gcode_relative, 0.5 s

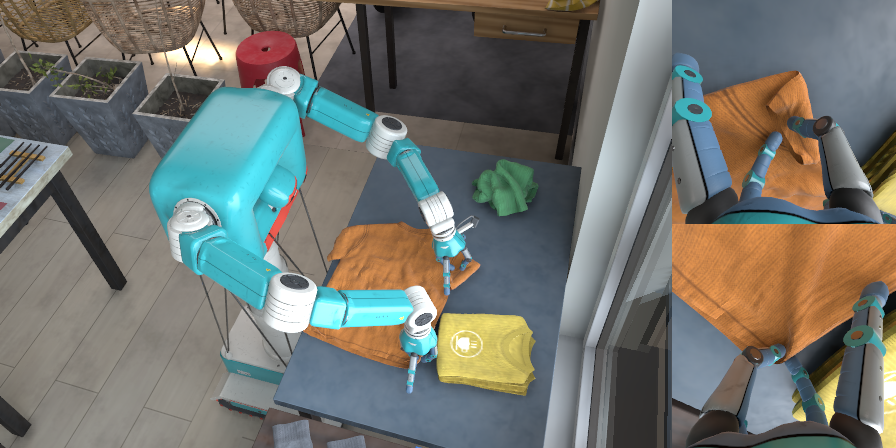R 555 -259 18, 0 0 -100, 100 0 0, 4, tips 0 -7 124, 92 0 112, 0 11 123, -92 0 112. L 586 26 22, 26 -2 -96, 96 -1 26, 13, tips 0 14 123, 96 0 108, 0 -12 124, -96 0 109. Base. Camera 765 -1001 1369, -30 60 -74, 94 32 -12

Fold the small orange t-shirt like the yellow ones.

T1 G91 G1 X0.0 Y0.0 Z0.0 A0.0 B0.0 C0.0 S0.0
T1 M100 (thumb) 0.0 5.0 -0.1
T1 M100 (middle) 0.0 -8.5 1.7
T2 G91 G1 X2.9 Y0.0 Z-0.8 A0.0 B0.0 C0.0 S0.0
T2 M100 (thumb) 0.0 -7.1 0.1
T2 M100 (middle) 0.0 7.9 1.4
